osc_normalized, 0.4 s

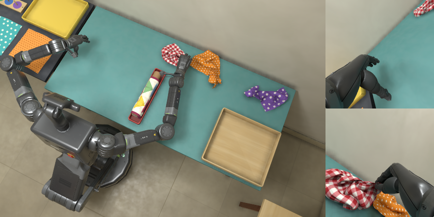R 769 -366 95, 67 6 -74, 74 7 67, 0, tips 15 39 126, 21 51 126, 4 48 126, -13 47 122, -28 49 110. L 540 236 132, 9 -1 -100, -98 17 -9, 96, tips 15 12 123, 21 -106 124, 4 -107 125, -13 -107 122, -28 -104 102. Base. Camera -3 -558 1626, 26 11 -96, 42 -91 1

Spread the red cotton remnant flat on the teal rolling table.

[0.022, 0.111, 0.233, -0.012, 0.036, 0.018, 1.00, 0.000, 0.000, 0.000, 0.000, 0.000, 0.000, 0.000, 0.000, 0.000, 0.000, 0.000, 0.000, 0.000, 0.000, 0.000, 0.000, 0.000, 0.000, 0.000, 0.000, 0.000, -1.00, 0.000, 0.000, 0.000, 0.000, 0.000, 0.000, 0.000, 0.000, 0.000, 0.000, 0.000, 0.000, 0.000, 0.000, 0.000, 0.000, 0.000, 0.000]
